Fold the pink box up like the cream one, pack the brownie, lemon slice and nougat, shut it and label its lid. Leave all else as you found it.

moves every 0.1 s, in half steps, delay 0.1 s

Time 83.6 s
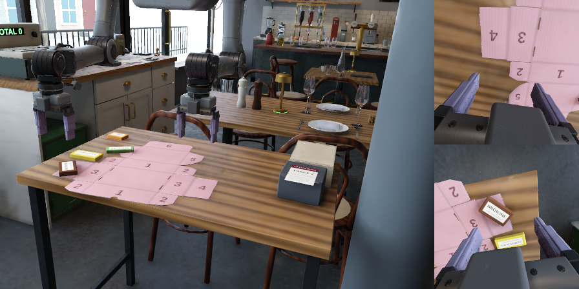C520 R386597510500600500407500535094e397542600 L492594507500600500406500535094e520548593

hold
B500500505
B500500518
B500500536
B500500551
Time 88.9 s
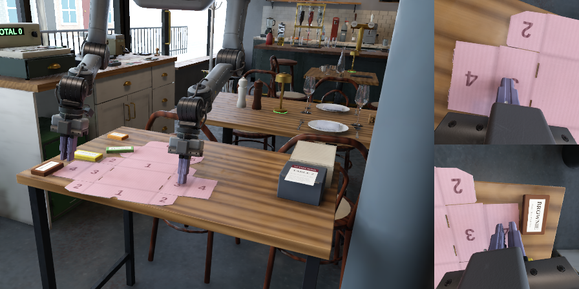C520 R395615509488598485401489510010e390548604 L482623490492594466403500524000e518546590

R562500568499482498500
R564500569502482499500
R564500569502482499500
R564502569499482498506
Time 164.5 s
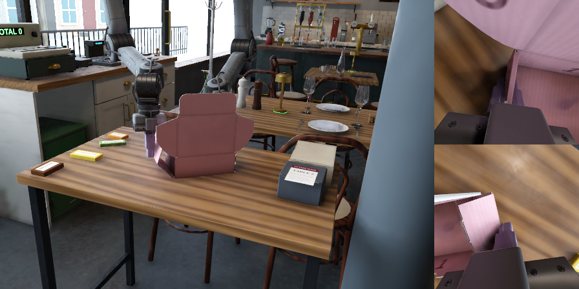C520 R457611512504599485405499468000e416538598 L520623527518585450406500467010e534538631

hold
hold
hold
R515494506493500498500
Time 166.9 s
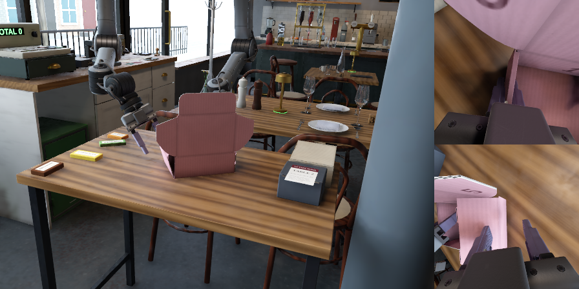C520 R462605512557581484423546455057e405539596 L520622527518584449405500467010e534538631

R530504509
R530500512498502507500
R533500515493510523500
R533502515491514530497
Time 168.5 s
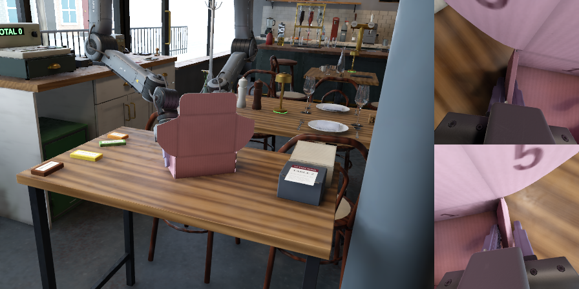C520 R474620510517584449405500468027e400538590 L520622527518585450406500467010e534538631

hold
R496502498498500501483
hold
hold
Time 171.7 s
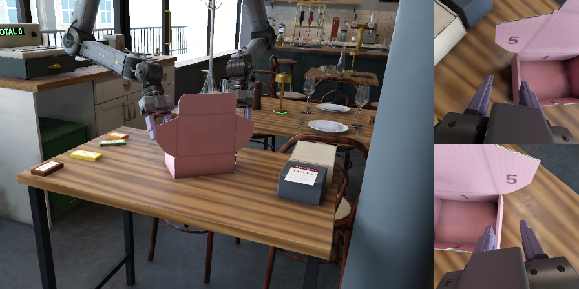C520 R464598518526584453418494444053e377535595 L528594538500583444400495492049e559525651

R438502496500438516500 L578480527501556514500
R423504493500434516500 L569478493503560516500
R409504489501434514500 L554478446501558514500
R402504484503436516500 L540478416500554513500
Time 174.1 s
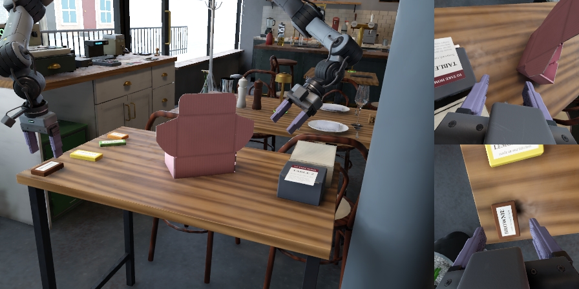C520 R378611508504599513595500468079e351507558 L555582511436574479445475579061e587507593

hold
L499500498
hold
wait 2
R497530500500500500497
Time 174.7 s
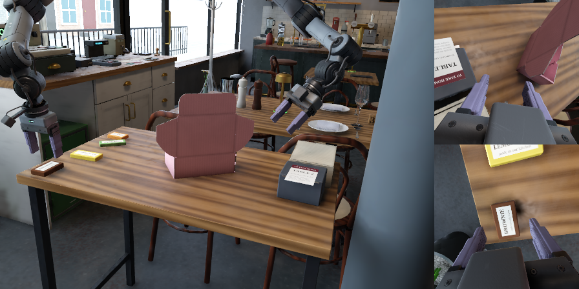C520 R378611508504599513595500467079e351507558 L555582511436574479445475579061e587507593

R494558499500500500496
R498560501 L503500500
R500546497
R499524498498500501497
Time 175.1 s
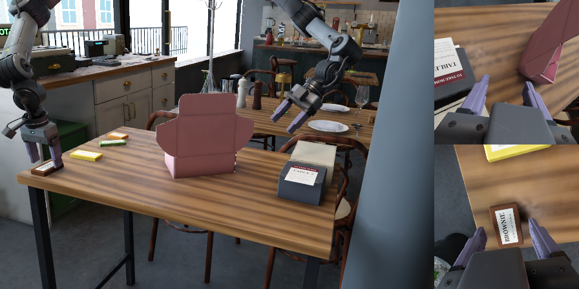C520 R377622508505599514595500467075e358511556 L555582511436574479445475579061e587507593

R499506498
R497500500500500500497
hold
R502500499500500500497
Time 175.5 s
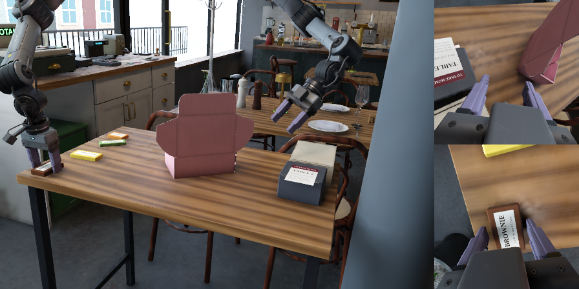C520 R377624508504599513595500467069e358511555 L555582511436574479445475579061e587507593

hold
R500500500500500500497
hold
R500500500500500500497
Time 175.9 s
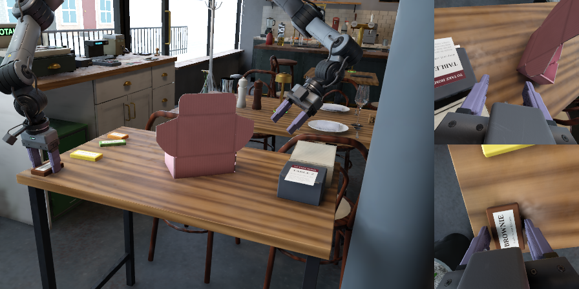C520 R377624507504599513595500468063e358511555 L555582511436574479445475579061e587507593

hold
R500500500500500500497
hold
R500500500500500500497
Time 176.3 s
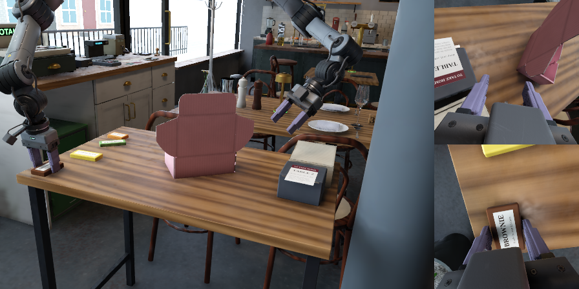C520 R377624507504599513595500468057e358511555 L555582511436574479445475579061e587507593

hold
R500500500500500500497
hold
hold
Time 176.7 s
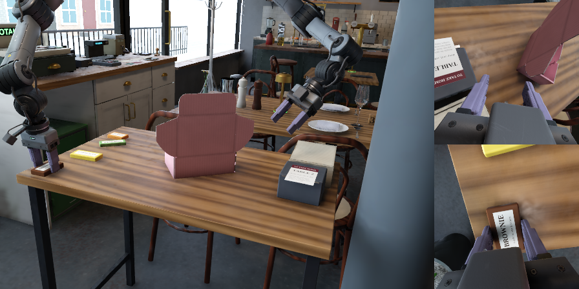C520 R377624507504599513595500468051e358511555 L555582511436574479445475579061e587507593

R500500500500500500497
hold
hold
hold
R500466500500500500497
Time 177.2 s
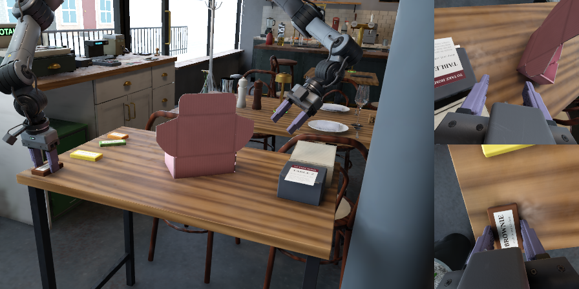C520 R377624507504599513595500468048e358511555 L555582511436574479445475579061e587507593

R503432500500504500496
R513424500500518500500
R529440505500530500500
R527470504500522500500
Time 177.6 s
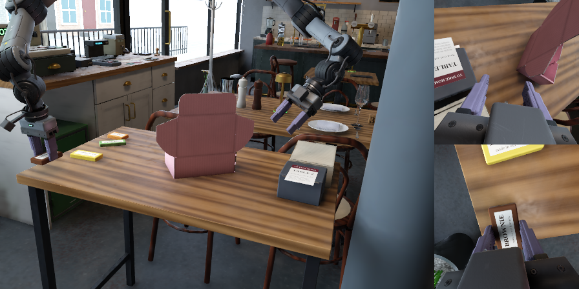C520 R379612507505599513592500462045e352507558 L555582511436574479445475579061e587507593

hold
hold
R500500500500500500503
hold
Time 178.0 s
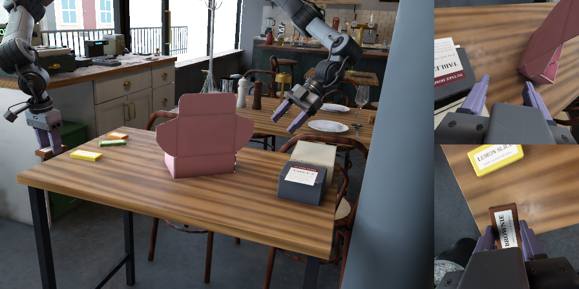C520 R382609508506599512588500453045e351507559 L555582511436574479445475579061e587507593

hold
R525494503500526500500
R552490504500554500500
R565492507500564500497
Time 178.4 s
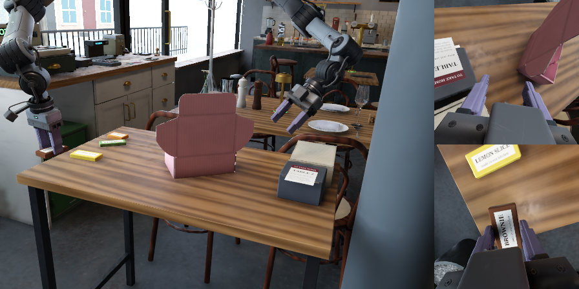C520 R384608508507599511584500446048e351507560 L555582511436574479445475579061e587507593

R565490507500566500500
R565488507500566500500
R565490507500566500500
R566490506500566500500
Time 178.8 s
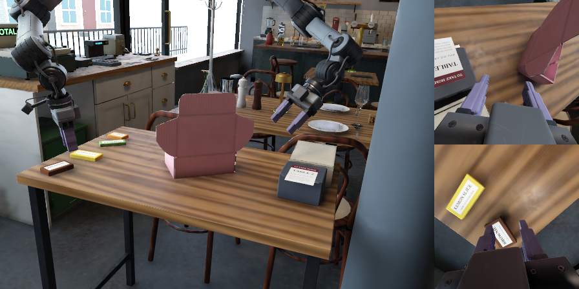C520 R398606510511599507548500413045e353512563 L555582511436574479445475579061e587507593

R563490505499566498500
R563490505499566498500
R565490507500566500500
R565490507500566500500
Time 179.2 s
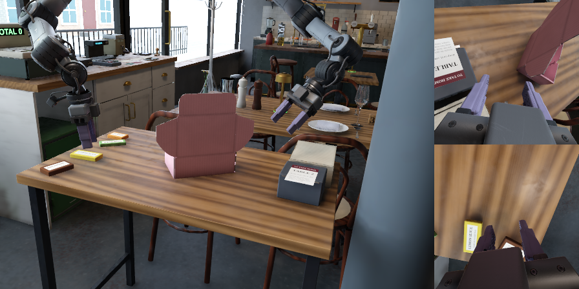C520 R414603511513599499494500400045e359520568 L555582511436574479445475579061e587507593

R565490507500566500500
R565490507500566500500
R565488507500566500500
R565490507500566500500e561534518
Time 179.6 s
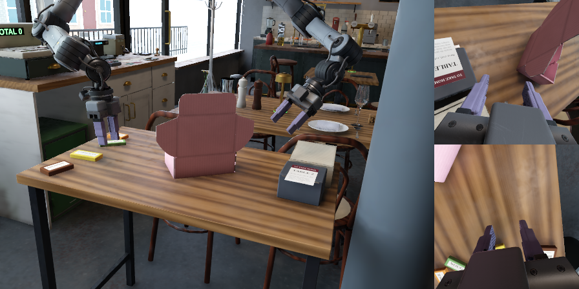C520 R429601513511599492446500416045e369526571 L555582511436574479445475579061e587507593

R565490507500566500500e568534520
R565490507499566498500e571532518
R566490506500562500500e575528517
R580494510500546500500e576520508
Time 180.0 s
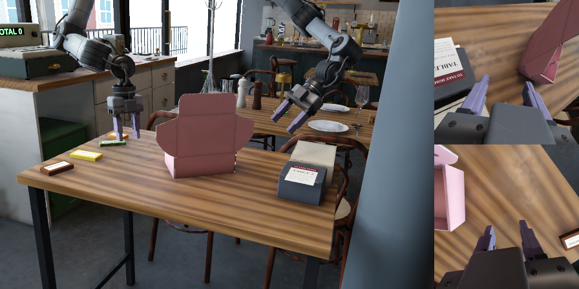C520 R441599514507599488415500447045e380532574 L555582511436574479445475579061e587507593

R597498512500526500500
R602502512500512500500
R602504512
R602504512
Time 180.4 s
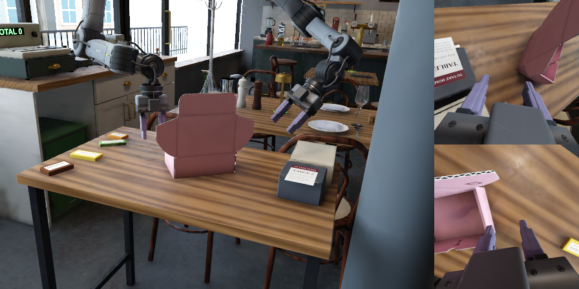C520 R461598517504599487405500469045e397535574 L555582511436574479445475579061e587507593

R598506513
R580514510
R557522508
R530516502
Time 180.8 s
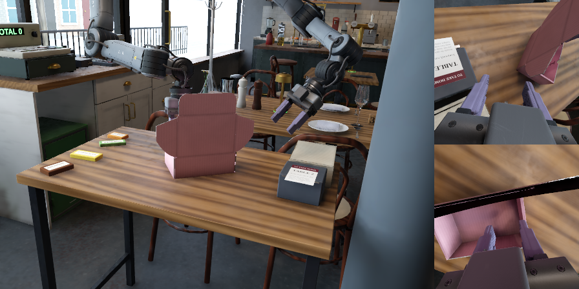C520 R482600520504599487405500469045e408533568 L555582511436574479444475579061e587507593

hold
R500500500
hold
hold
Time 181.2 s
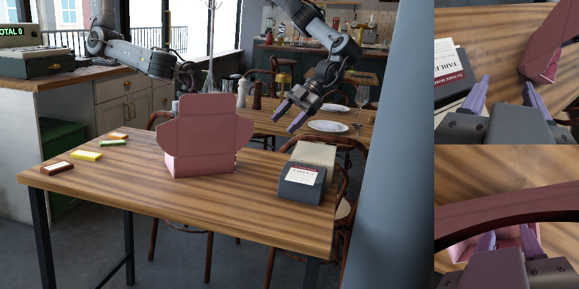C520 R486602520504599487405500469045e410532566 L555582511436574479445475579061e587507593

hold
R465490505500500500509e476506512
R430484505500500500522
R406486498
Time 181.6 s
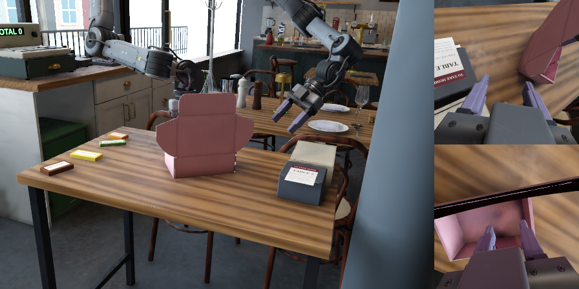C520 R481601520504599487405500469045e408533567 L556582511436574479444475579061e587507593

R400492493500500500531
R399494489500504500500
R396498489500510500500
R396502489500524500500e450502530
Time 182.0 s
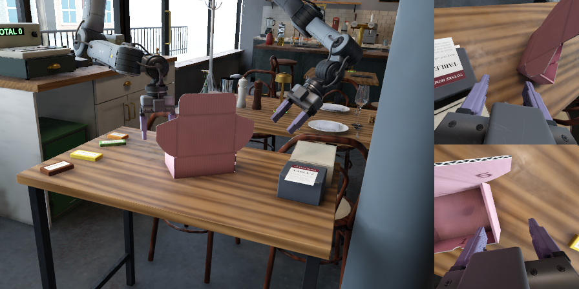C520 R459599519505599487404501471076e395535576 L555582511436574479445475579061e587507593

R396504489501534502500e454500529
R396504486501538502500
R396506486500540500500
R396506486498540501500
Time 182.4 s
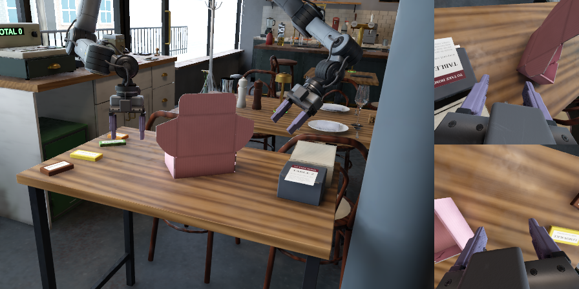C520 R436599516501599487400500496076e385535583 L555582511436574479445475579061e587506593

R396506486500540503500
R399506486500540500500
R396506486500540500500e465492518
R395506487500540500500e468490511
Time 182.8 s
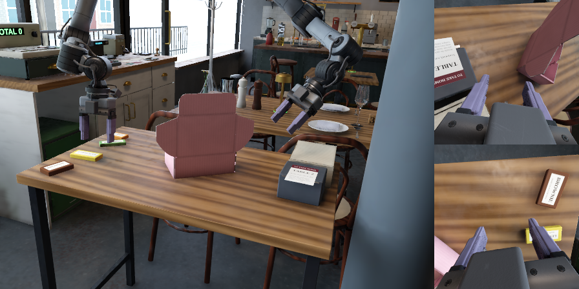C520 R410601512496599487405500530076e376534590 L555582511436574479445475579061e587507593

R396506486500540500500
R402514487500540500500
R410522487500538503500
R441538494498524501500
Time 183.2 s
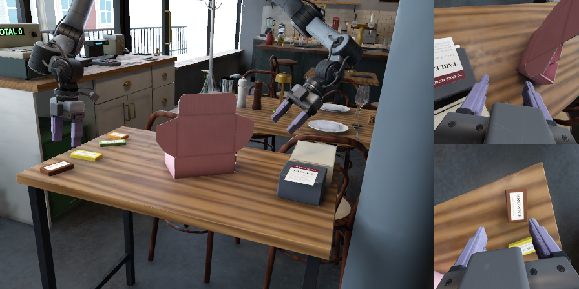C520 R390603510493599489416500555076e371532591 L555582511436574479445475579061e587507593

R475550497
R493536501
hold
hold
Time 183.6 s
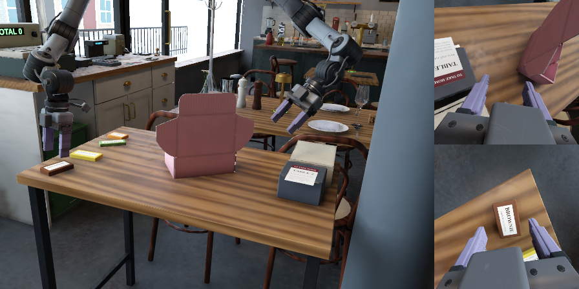C520 R385611509492599489420500560076e366530591 L555582511436574479445475579061e587507593

hold
R500530500500498500497
R497558500500498500496
R497558500
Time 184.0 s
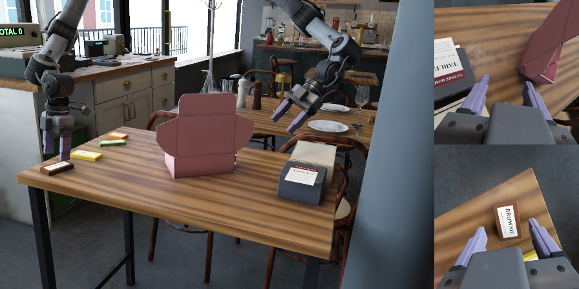C520 R385616509492599489420500560076e365530591 L555582511436574479445475579061e587507593

R498546501500500500500
R500526500500500500497
hold
R500500500500500500497
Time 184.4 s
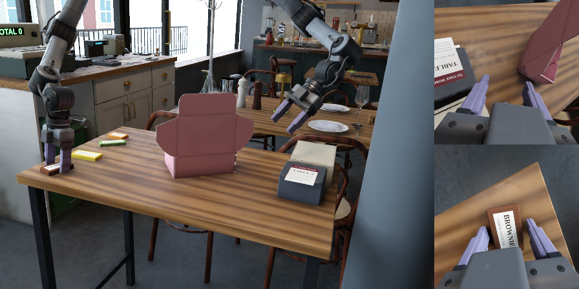C520 R384624509492599489420500559069e365529588 L555582511436574479445475579061e587507593

hold
R500500500500500500497
hold
R500500500500500500497
